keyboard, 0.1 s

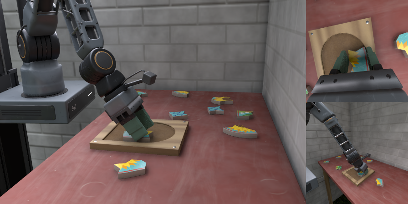R -35 274 685, 55 82 -14, -24 -1 -97, 49. Camera 1176, -1 29 96, 100 3 0

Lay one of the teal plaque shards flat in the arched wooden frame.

> z15
